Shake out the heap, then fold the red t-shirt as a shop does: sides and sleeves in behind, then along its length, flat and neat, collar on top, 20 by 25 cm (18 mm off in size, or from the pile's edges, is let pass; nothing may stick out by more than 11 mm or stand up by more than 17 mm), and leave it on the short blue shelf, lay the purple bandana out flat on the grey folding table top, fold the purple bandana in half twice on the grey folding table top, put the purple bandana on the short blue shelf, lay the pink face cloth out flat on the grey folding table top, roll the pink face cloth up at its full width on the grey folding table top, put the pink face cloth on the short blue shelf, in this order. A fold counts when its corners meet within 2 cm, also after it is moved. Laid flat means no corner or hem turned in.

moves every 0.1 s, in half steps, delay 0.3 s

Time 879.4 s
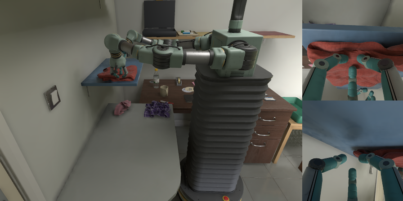C528 R436588568443562446555480419029t500478646i519512646m480511646e538573603 L455596510501591542413521456021t500519647i516490647m484491647e516553450

Li503500501
Lt500502500
Li503500501
Lt500502501
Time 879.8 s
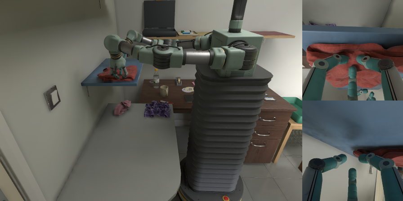C528 R436588568443562446555480419029t500478646i519512646m480511646e538573603 L455596510501591542412522457020t500518646i515490646m484491647e516553451

Li503500501
Lt500507501i507498501m495497500
L507500499501502503500t500517501i516492501m488493500
L506502501501506503500t500527500i526487500m482489500
L505502503t500536498i534481498m478487500
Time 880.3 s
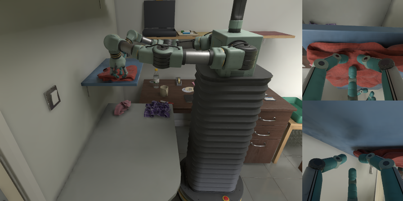C528 R436588568443562446555480419029t500478646i519512646m480511646e538573603 L455596510502591542413522457022t500519646i516491646m484491647e516553451

Lt500543495i541477495m476487499
L504502500t500547493i545473492m476486500
L503504499t500547491i546472488m476486500
Lt500536490i526483492m482489499
